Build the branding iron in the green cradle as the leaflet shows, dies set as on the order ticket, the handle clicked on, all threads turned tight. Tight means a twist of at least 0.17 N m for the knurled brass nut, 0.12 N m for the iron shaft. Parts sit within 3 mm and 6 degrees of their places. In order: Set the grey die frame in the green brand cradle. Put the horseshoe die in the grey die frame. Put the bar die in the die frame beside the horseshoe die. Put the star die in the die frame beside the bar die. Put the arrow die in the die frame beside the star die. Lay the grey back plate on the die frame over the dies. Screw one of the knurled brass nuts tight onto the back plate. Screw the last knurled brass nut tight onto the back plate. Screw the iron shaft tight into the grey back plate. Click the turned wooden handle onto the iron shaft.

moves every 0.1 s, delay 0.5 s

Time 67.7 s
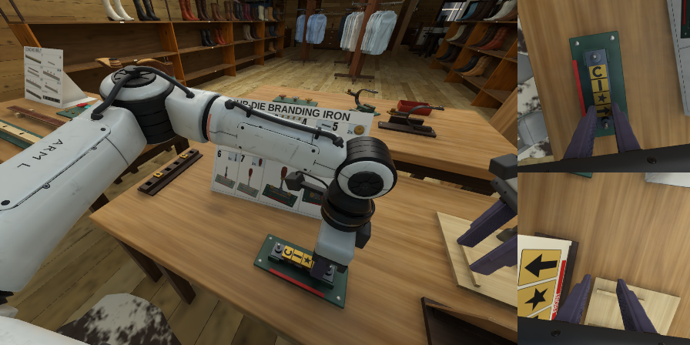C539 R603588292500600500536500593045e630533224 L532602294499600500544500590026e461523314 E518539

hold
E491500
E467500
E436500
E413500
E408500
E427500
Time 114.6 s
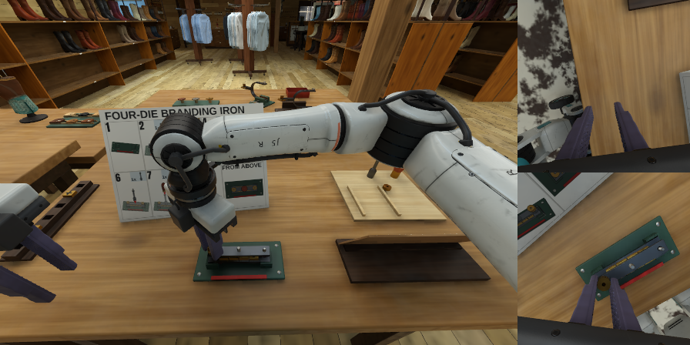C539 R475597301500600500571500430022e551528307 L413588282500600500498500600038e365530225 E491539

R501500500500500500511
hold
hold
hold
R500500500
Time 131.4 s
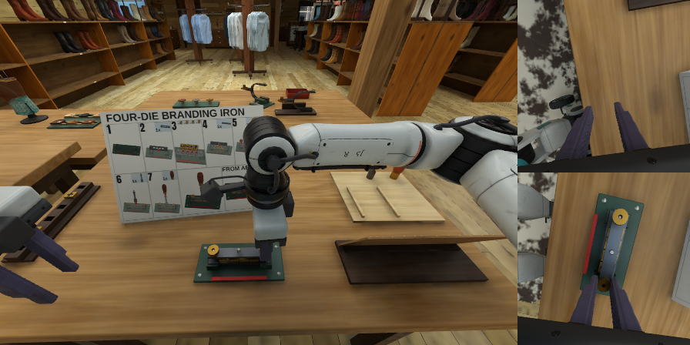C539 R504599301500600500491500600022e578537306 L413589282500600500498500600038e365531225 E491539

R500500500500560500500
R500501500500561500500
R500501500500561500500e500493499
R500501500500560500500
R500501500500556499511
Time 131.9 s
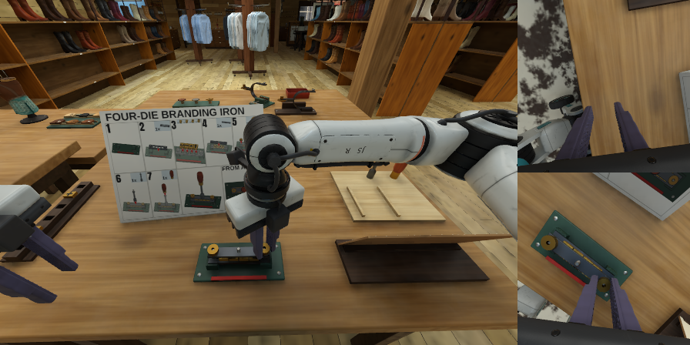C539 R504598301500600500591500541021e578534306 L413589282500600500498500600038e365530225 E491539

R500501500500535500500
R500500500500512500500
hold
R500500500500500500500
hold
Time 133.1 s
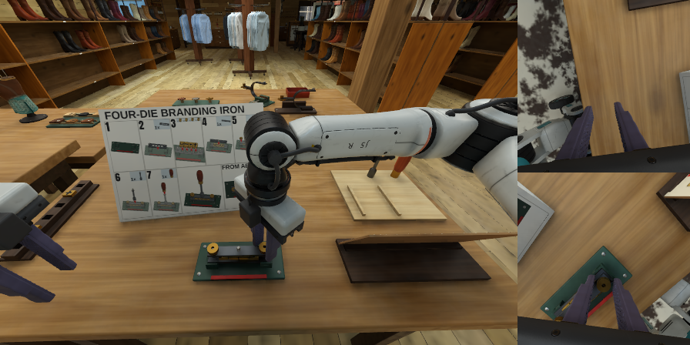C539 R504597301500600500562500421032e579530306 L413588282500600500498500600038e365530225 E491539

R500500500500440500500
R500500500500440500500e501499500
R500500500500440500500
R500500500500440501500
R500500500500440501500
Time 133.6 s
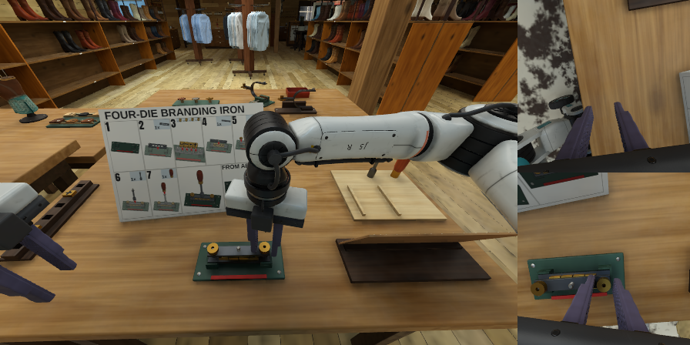C539 R504597301500600500600500490032e578533306 L413588282500600500498500600038e365530225 E491539

R500500500500440500500
R500500500500440500500
R500500500500440500500
R500500500500440500500e501499500
R500500500500440500500
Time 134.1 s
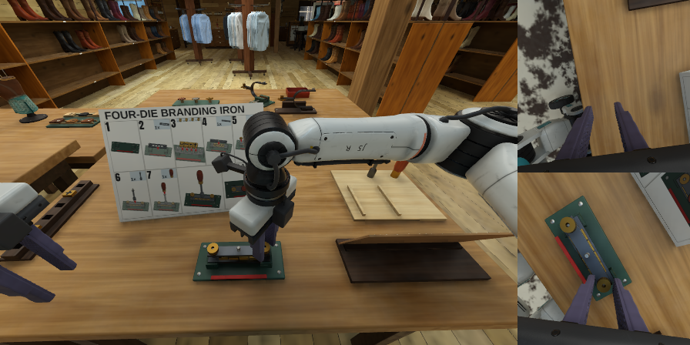C539 R504597302500600500561500579032e578534306 L413588282500600500498500600038e365530225 E491539

R500500500500440500500
R500500500500440500500
R500500500500440500500
R500500500500440500500
R500500500500440500500e500498500
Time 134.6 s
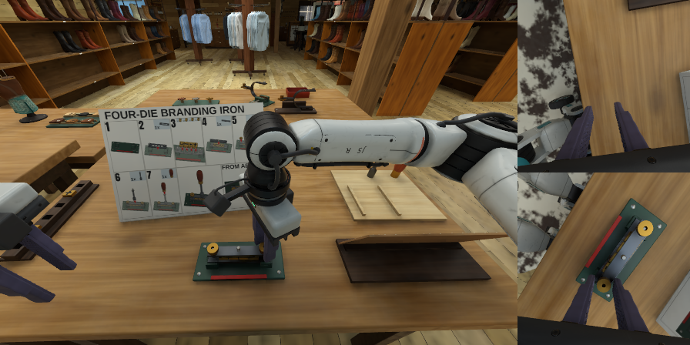C539 R504597301500600500445500584032e578535306 L413588281500600500498500600038e365530225 E491539

R500500500500440500500
R500500500500440500500
R500500500500440500500
R500500500500444500479
R500500500500465500500
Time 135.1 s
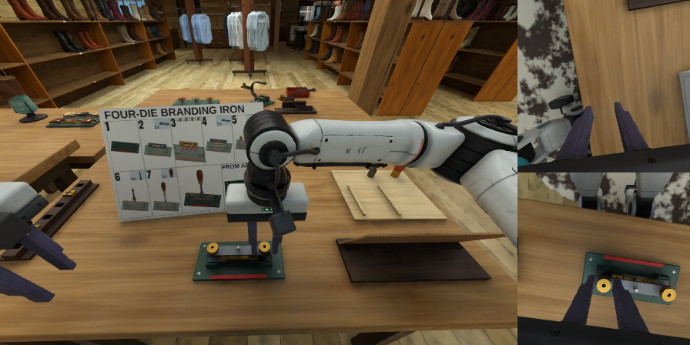C539 R504597302500600500401500487032e578537306 L413587282500600500498500600038e365530225 E491539

hold
hold
R500500500500500500500
hold
hold
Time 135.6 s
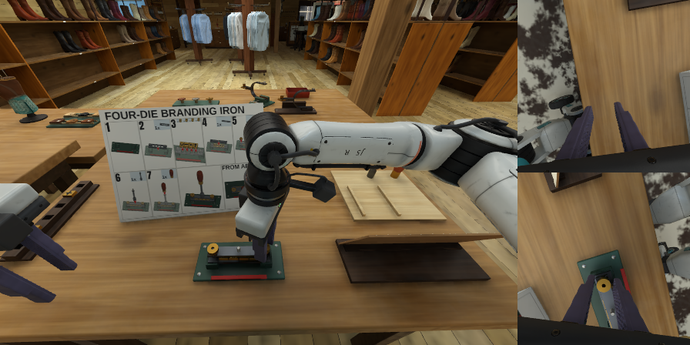C539 R504597301500600500467500406032e578538306 L413588282500600500498500600038e365530225 E491539

hold
R500500500500525500500
R500500500500550500500
R500500500500559500500
R500500500500560500500
R500500500500560500500
R500500500500560500500e499496500
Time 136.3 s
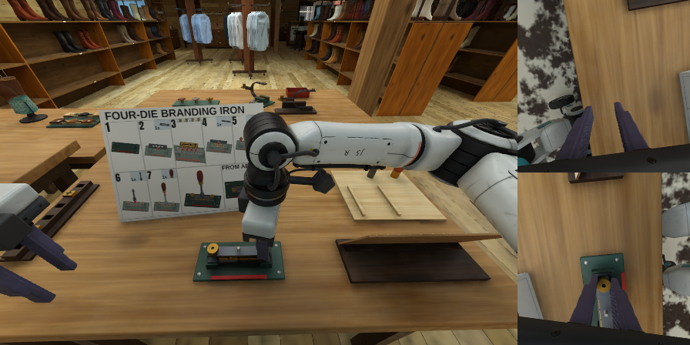C539 R504597301500600500477500403022e578538306 L413588282500600500498500600038e365530225 E491539

R500500500500560500500
R500500500500560500500
R500500500500560500500
R500500500500560500500e500497500
R500500500500560500500
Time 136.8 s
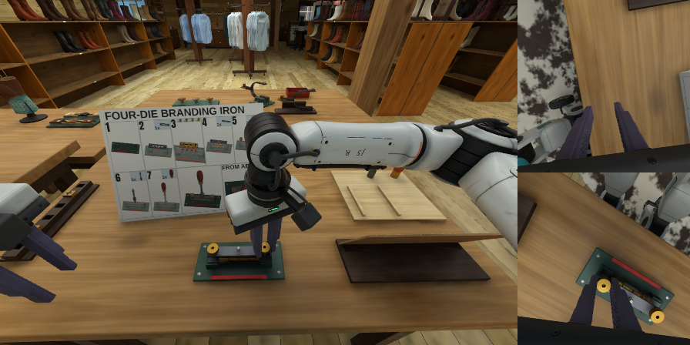C539 R504597301500600500405500470022e578538306 L413588282500600500498500600038e365530225 E491539

R500500500500560500500
R500500500499560500500
R500500500499560500500e499496500
R500500500500560500500 Le500502500
R500501500500560500500e500494499
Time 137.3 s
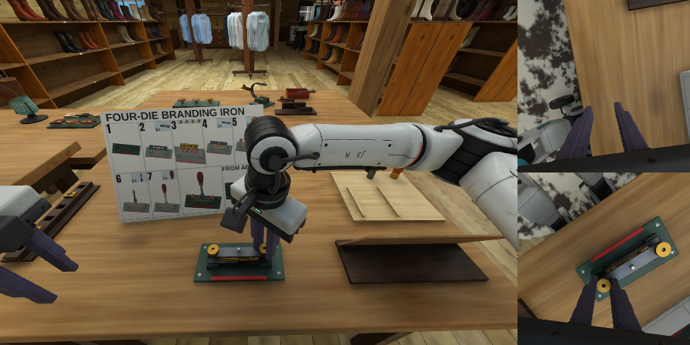C539 R504599301500600500431500573022e578537306 L413589282500600500498500600038e365531225 E491539

R500500500500560500500 Le500502500
R500500500500560500500e500497500
R500500500500560500500
R500500500500560500500
R500500500500560500500
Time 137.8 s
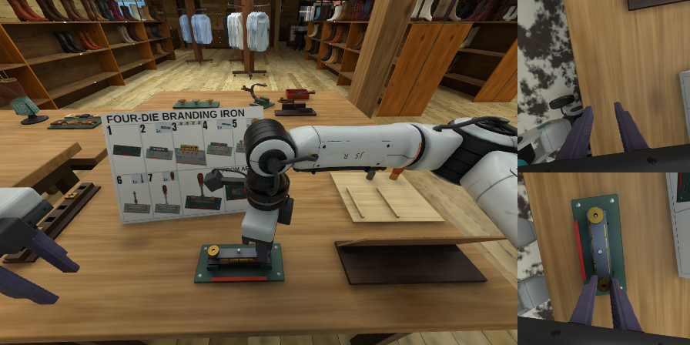C539 R504600302500600500525500597022e578537306 L413590281500600500498500600038e365531225 E491539

R500500500500560500500
R500500500500560500500
R500500500500556500510
R500500500500536500500e500496500
hold
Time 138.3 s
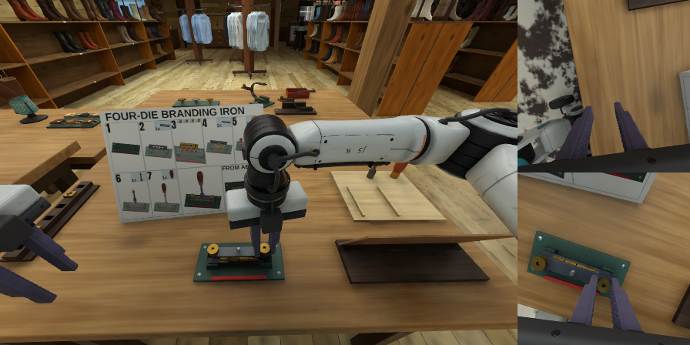C539 R504598302500600500598500520022e578534306 L413589282500600500498500600038e365530225 E491539

hold
hold
R500500500
hold
hold
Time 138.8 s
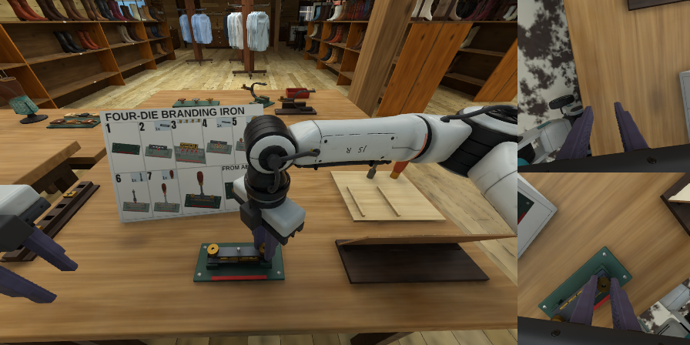C539 R504599302500600500563500422022e579533306 L413589282500600500498500600038e365530225 E491539

R500500500500475500500
R500500500500450500500
R500500500500441500500
R500500500500441500500
R500500500500440500500
R500500500500440500500
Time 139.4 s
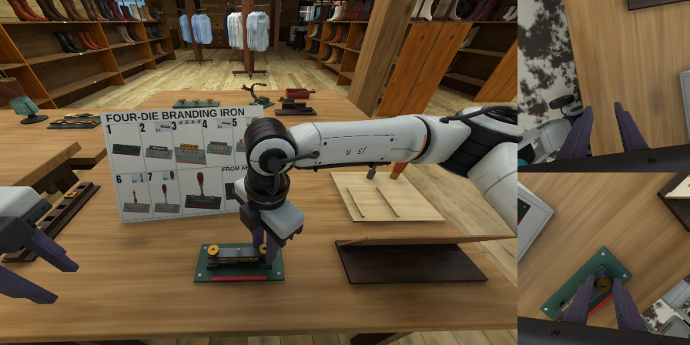C539 R504599302500600500565500424032e579533306 L413589282500600500498500600038e365531225 E491539

R500500500500440500500
R500500500500440500500
R500500500500440500500
R500500500500440500500
R500500500500440500500e499500500
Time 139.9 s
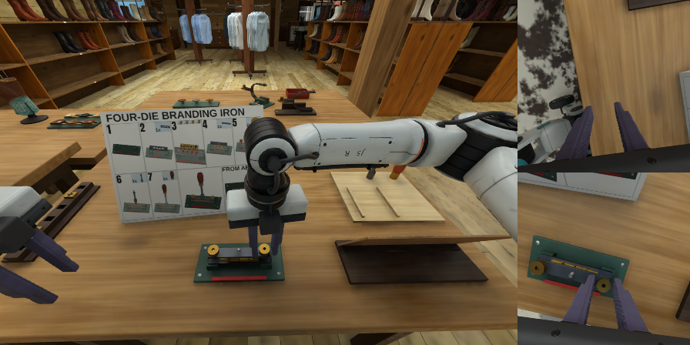C539 R504599302500600500597500524032e578535306 L413589282500600500498500600038e365531225 E491539

R500500500500440500500
R499499500500440501500
R500499500500440501500
R500500500500440500500
R500501500500440500500
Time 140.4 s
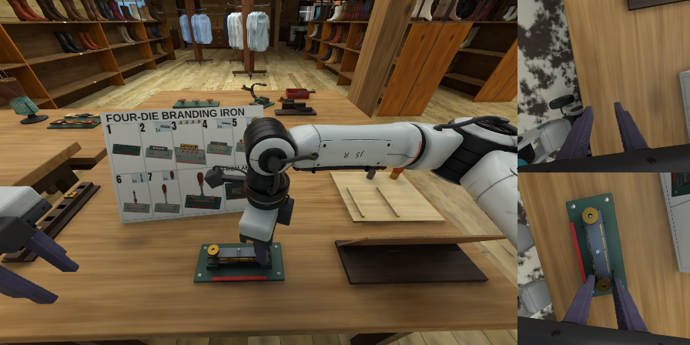C539 R504599302500600500521500598032e578537306 L413589282500600500498500600038e365531225 E491539

R500500500500440500500
R500500500500440500500
R500500500500440500500
R500500500500440500500
R500500500501440500500
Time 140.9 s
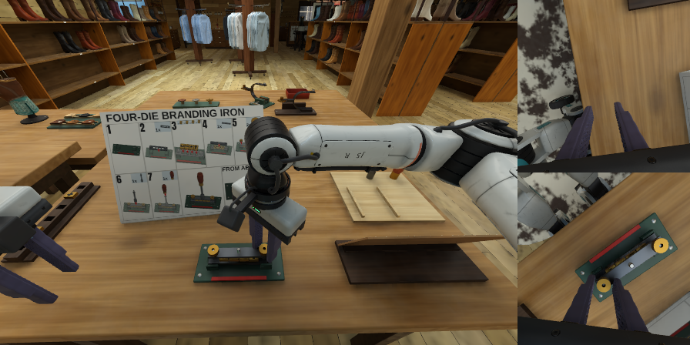C539 R503599301500600500421500561032e578538306 L413589282500600500498500600038e365531225 E491539

R500500500501440500500
R500500499500440500500
R500500500500444500479e500498501
R500500500500465500500
hold
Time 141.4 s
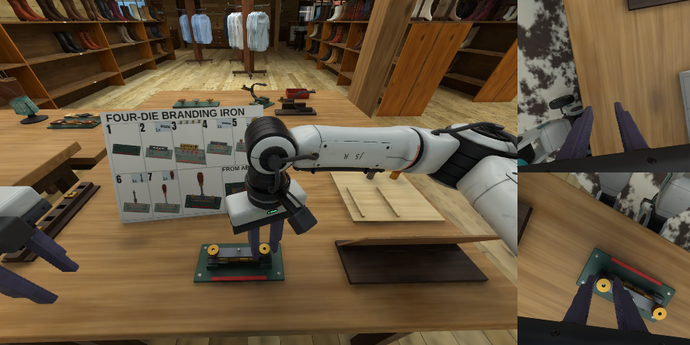C539 R504599302500600500411500455032e578539306 L413589282500600500498500600038e365531225 E491539

R500499500500498500500
hold
hold
R500500500
hold
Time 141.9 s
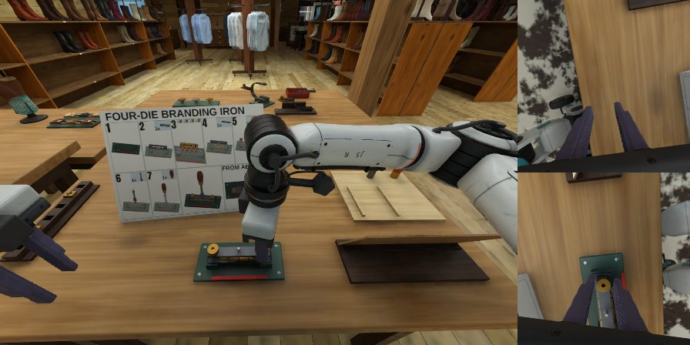C539 R504598301500600500476500403032e578539306 L413589281500600500498500600038e365530225 E491539

hold
R500500500500525500500
R500500500500550500500
R500500500500559500500
R500500500500560500500
R500500500500560499500
R500500500500560499500
R500500500500560500500e500496500
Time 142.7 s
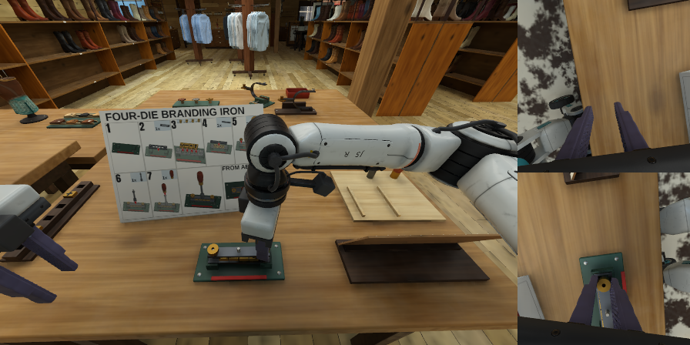C539 R504598301500600500464500407022e578538306 L413589282500600500498500600038e365530225 E491539

R500500500500560500500
R500500500500560500500
R500500500500560500500
R500500500500560500500
R500500500500560500500e500496500
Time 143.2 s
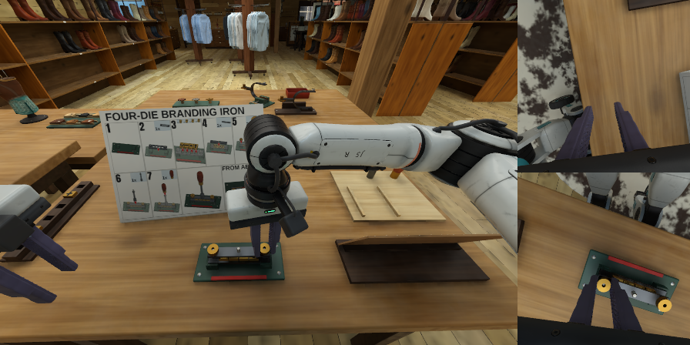C539 R504598301500600500400500491022e578538306 L413589282500600500498500600038e365530225 E491539

R500500500500560500500 Le500502500
R500500500500561500500e500497500
R500500500500561500500
R500500500500560500500
R500500500500560500500e500496500
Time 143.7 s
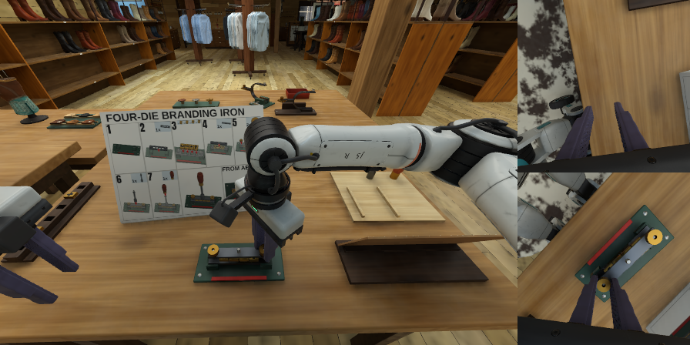C539 R504599301500600500449500586022e578538306 L413589281500600500498500600038e365531225 E491539

R500500500500560500500
R500500500500560500500
R500500500500560500500
R500500500500560500500e502494499
R500500500500560500500
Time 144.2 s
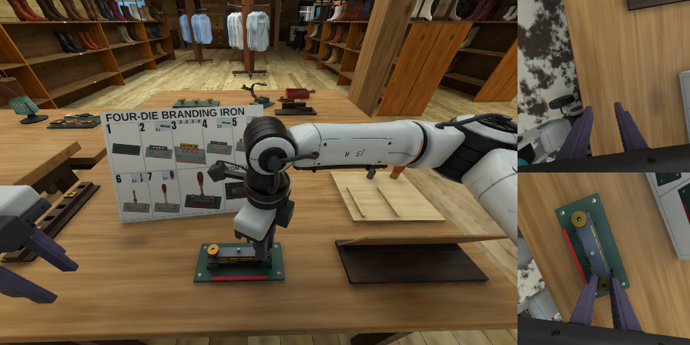C539 R504599301500600500556499583022e578536306 L413589282500600500498500600038e365530225 E491539

R500500500500560500500
R500500500500556500510
R500500500500535500500
R500500500500513500500
hold
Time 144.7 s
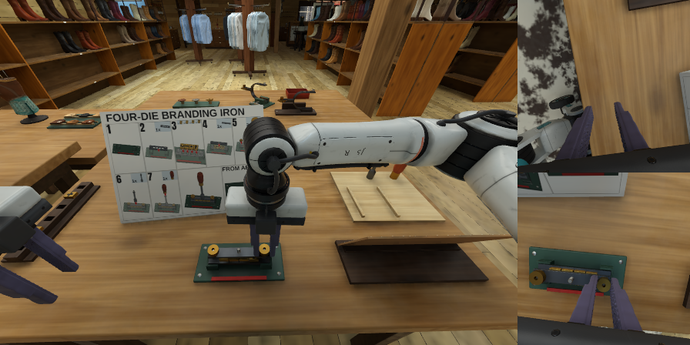C539 R504598301500600500599500486022e578533306 L413589282500600500498500600038e365530225 E491539

hold
hold
hold
hold
R500500500500475500500
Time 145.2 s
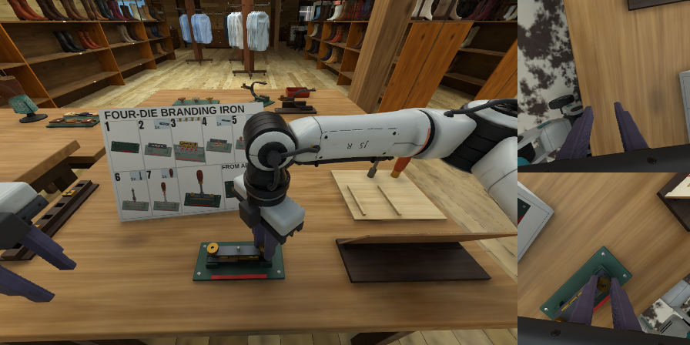C539 R504597301500600500561500421026e578531306 L413587282500600500498500600038e365530225 E491539

R500500500500450500500
R500500500500441500500
R500501500500440500500
R500500500500440500500
R500500500500440500500
R500500500500440500500
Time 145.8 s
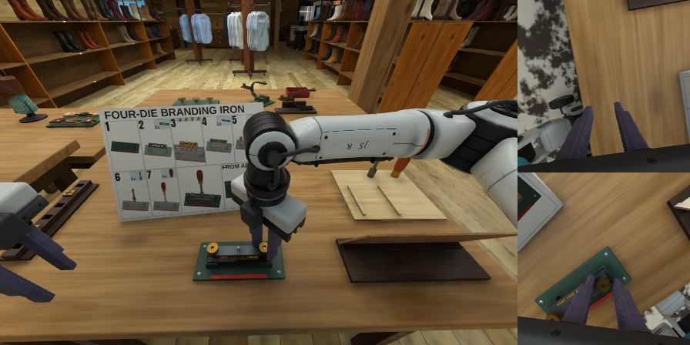C539 R504597301500600500579500439032e578531306 L413587282500600500498500600038e365530225 E491539

R500500500500440500500
R500500500500440500500e501500500
R500500500500440500500
R500500500500440500500
R500500500500440500500
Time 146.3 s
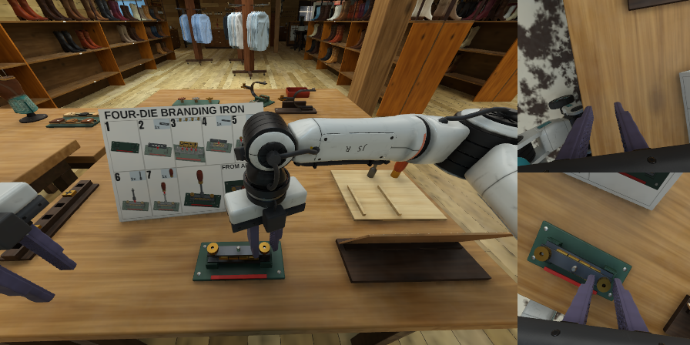C539 R504597301500600500589500545032e578534306 L413587282500600500498500600038e365530225 E491539

R500500500499440500500
R500500500499440500500
R500500500500440500500
R500500500500440500500
R500500500500440500500
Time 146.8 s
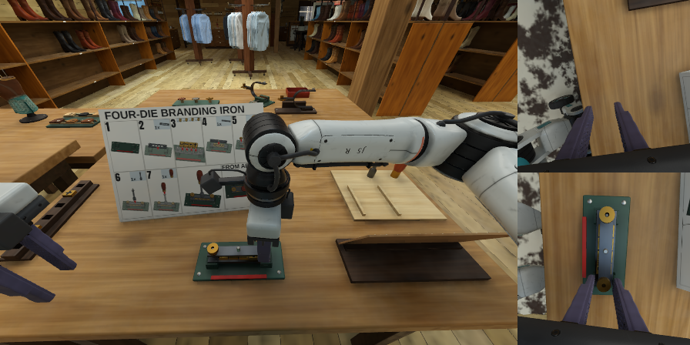C539 R504597301500600501510499600032e578535306 L413588282500600500498500600038e365530225 E491539

R500500500500440501500
R500500500500440500500e501500500
R500500500500440500500
R500500500500440500500
R500501500500444500478
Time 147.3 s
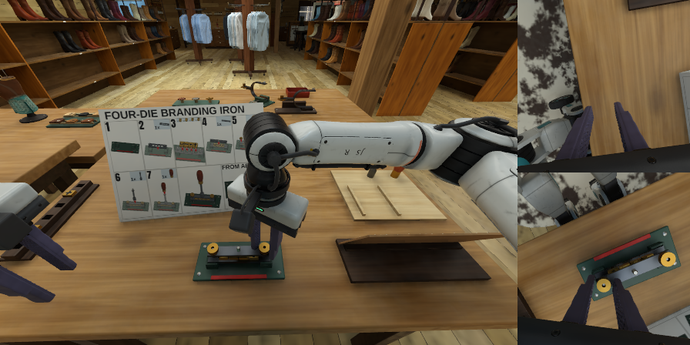C539 R504597301500600500409500542032e578537306 L413588282500600500498500600038e365530225 E491539

R500500500500465500500
R500500500500487500500
hold
hold
hold
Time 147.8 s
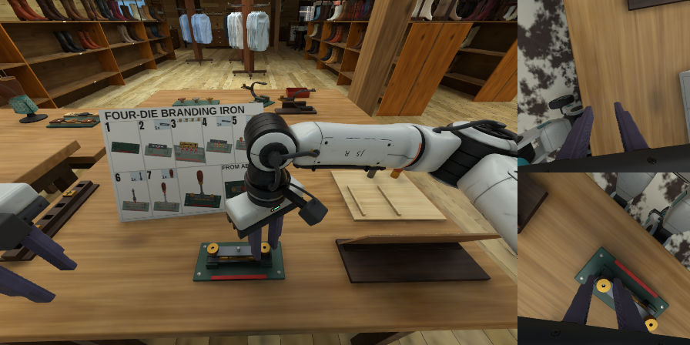C539 R504597301500600500423500437032e578539306 L413588282500600500498500600038e365530225 E491539

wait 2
R500500500500524500500
R500500500500547500500
R500500500500555500500e500495499
R500500500500555500500
R500500500500555500500
R500500500500555500500
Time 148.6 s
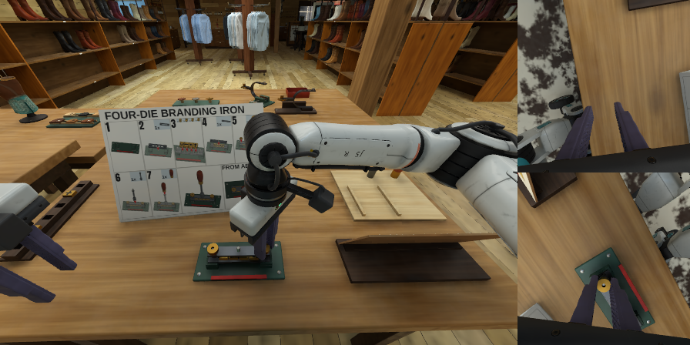C539 R504597301500600500438500422021e578539306 L413588282500600500498500600038e365530225 E491539

R500500500500556500500
R500500500500556500500
R500500500500556500500
R500500500500556500500
R500500500499555500500e498496500
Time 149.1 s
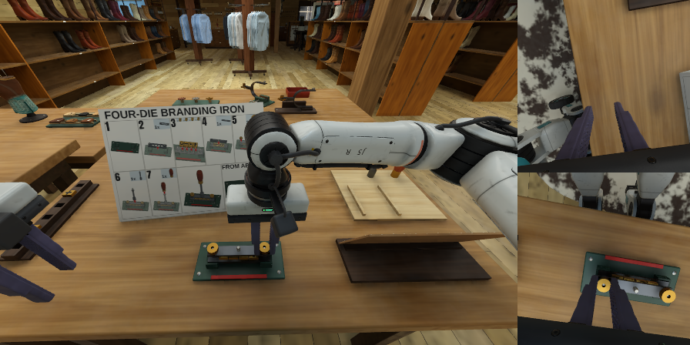C539 R504597301500600500400500506021e578537306 L413587281500600500498500600038e365530225 E491539

R500500500499555500500
R500500500500556500500
R500500500500556500500
R500500500499556500500e500496499
R500500500499555500500
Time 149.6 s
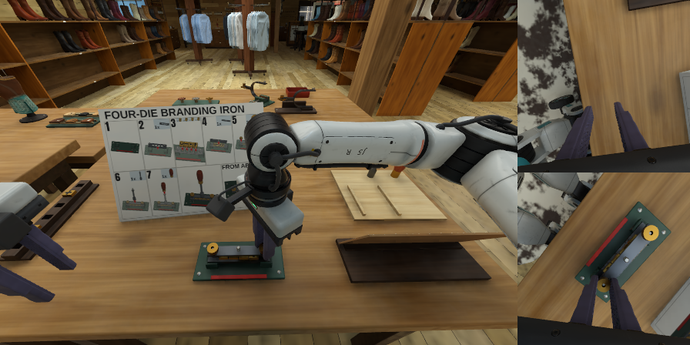C539 R504597301500600501446499584021e578537306 L413587282500600500498500600038e365530225 E491539

R500501500500555500500
R500501500500556500500
R500501500500556500500
R500501500500556500500
R500501500500557500500
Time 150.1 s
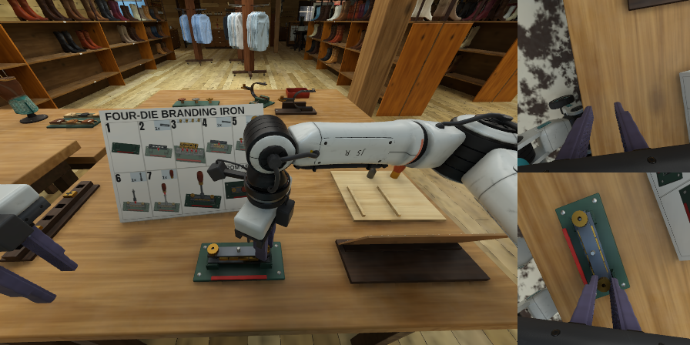C539 R504597302500600500555500584021e578534306 L413587282500600500498500600038e365530225 E491539

R500500500500555500500
R500500500500542500500
R500500500500527500500
R500500500500513500500
hold
